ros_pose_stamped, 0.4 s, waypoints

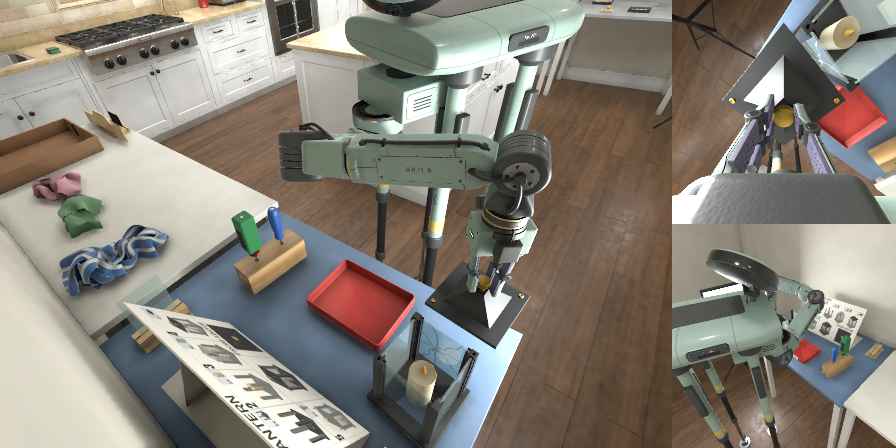R 320 473 999, 0 0 -100, 88 -48 0, 24. Base. Camera 713 711 1505, -32 -68 -66, -87 48 -7
pose: {position: {x: 0.3202, y: 0.4734, z: 0.9992}, orientation: {x: -0.860, y: -0.511, z: -0.001, w: 0.001}}
gripper: {position: 0.0238}
base: {forward: 0.0000, left: 0.0000, turn_left: 0.000}

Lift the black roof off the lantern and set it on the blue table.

pose: {position: {x: 0.3006, y: 0.4516, z: 0.8810}, orientation: {x: -0.859, y: -0.511, z: 0.002, w: 0.002}}
gripper: {position: 0.0000}
base: {forward: -0.0002, left: 0.0000, turn_left: 0.000}
